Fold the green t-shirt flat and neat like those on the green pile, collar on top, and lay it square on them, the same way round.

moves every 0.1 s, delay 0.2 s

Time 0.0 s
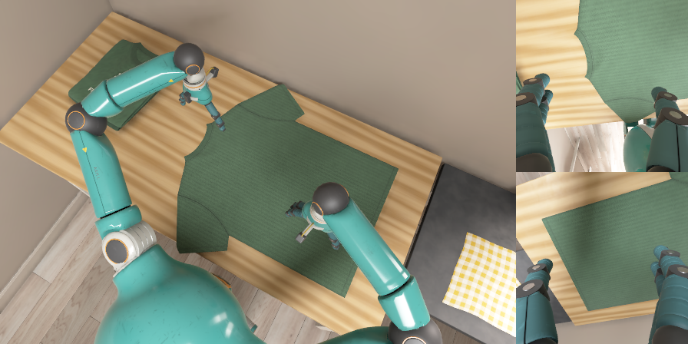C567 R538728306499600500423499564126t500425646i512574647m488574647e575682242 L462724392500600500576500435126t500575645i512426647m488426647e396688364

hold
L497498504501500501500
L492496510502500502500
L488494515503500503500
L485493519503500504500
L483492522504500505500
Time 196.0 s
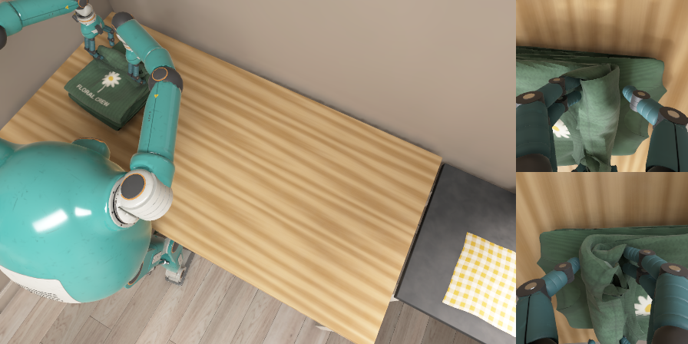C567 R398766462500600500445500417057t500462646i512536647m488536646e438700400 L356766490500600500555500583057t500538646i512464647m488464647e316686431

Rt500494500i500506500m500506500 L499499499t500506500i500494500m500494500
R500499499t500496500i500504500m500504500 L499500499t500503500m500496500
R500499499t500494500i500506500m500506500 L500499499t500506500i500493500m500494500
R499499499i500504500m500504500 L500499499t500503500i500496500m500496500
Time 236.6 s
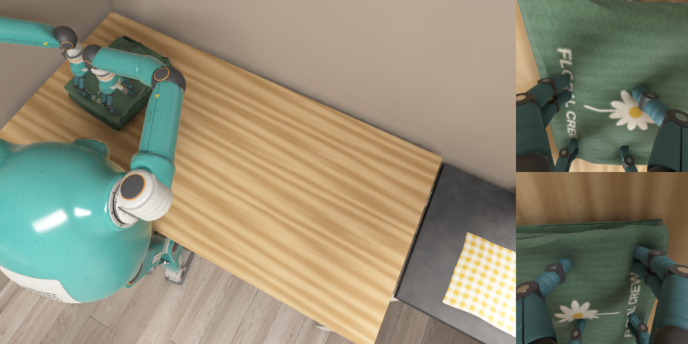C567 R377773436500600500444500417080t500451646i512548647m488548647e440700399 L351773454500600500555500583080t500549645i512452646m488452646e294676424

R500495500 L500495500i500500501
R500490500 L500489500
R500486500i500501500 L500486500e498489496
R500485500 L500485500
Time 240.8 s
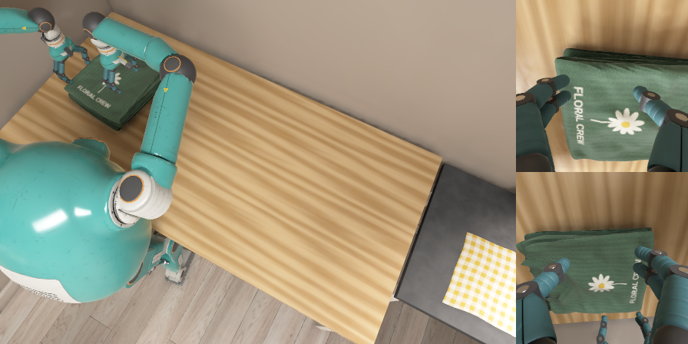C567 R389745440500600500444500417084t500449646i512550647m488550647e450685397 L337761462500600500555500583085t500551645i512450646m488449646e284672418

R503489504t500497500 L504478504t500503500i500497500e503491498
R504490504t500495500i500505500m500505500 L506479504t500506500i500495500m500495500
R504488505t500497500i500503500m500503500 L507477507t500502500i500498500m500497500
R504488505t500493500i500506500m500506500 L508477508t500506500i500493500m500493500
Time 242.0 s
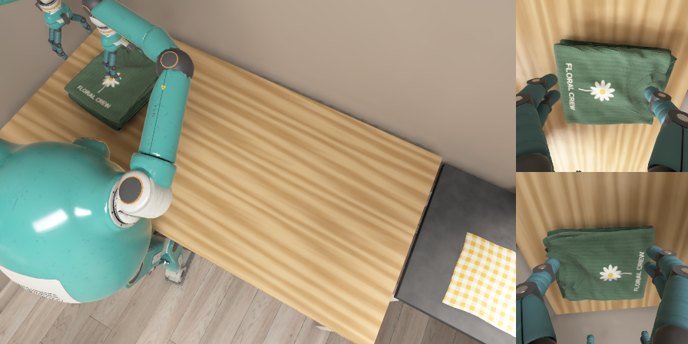C567 R394731446500600500445500417115t500434646i512566647m488566647e449678396 L347734472500600500555500583114t500566646i512435647m488435647e296664420

R503493505t500497500i500503500m500503500 L510488511t500502500i500498500m500498500
R503494504t500495500i500505500m500505500 L509491510t500505500i500495500m500495500
R503495504 L508493508
L504496504
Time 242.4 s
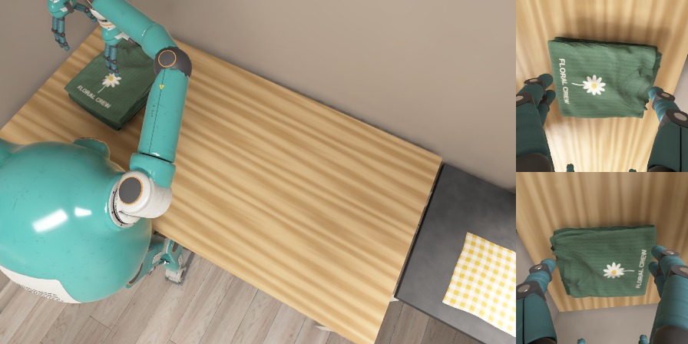C567 R396728449500600500445500417126t500428646i512572647m488572647e448677396 L352728476500600500555500583126t500572646i512429647m488429647e302664422

Rt500499500
R500500500 L500500500
hold
hold
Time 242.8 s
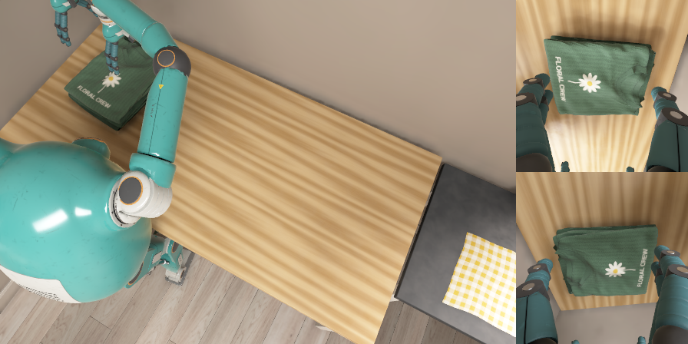C567 R396727449500600500445500417126t500425646i512574647m488574647e448677396 L354727478500600500555500583126t500575646i512426647m488426647e304664422

R500500500
hold
hold
hold
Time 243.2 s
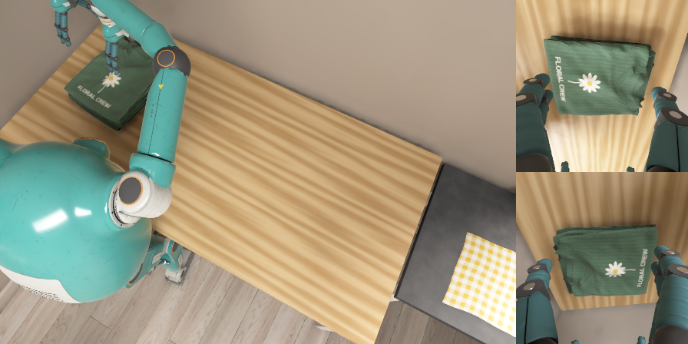C567 R397727449500600500445500417126t500425646i512574647m488574647e448677396 L354727478500600500555500583126t500575646i512426647m488426647e304664422

hold
hold
hold
hold
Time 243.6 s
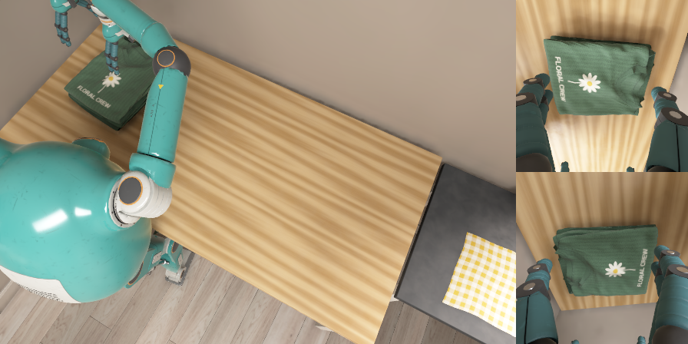C567 R396727449500600500445500417126t500425646i512574647m488574647e448677396 L354727478500600500555500583126t500575646i512426647m488426647e304664422

done
